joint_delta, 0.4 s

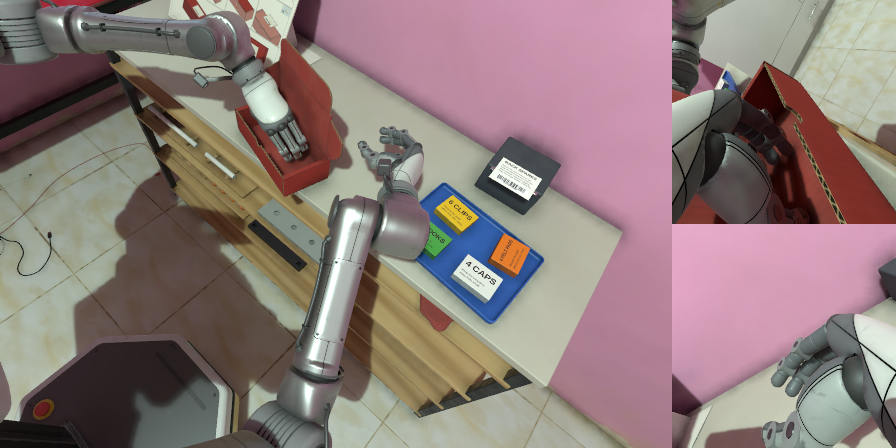R joints 25 20 -13 102 40 -45 69, 739 -120 870, 27 91 -31, 96 -28 0, 34, tips 14 26 134, 26 76 135, 7 76 135, -11 44 71. L joints 57 41 -55 94 93 -57 -64, 669 59 779, 30 -16 -94, 31 95 -6, 53, tips 13 -17 133, 25 -86 135, 7 -86 135, -11 -86 131. Torso joints 616. Base. Camera 280 -366 1372, 45 30 -84, 66 -75 9

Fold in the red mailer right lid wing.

R502500500497500499500499t500500500i500500501m500500500r500500500 L510468508422528485446501t500501500i500501500m500500500r500500500 T499 B500500500
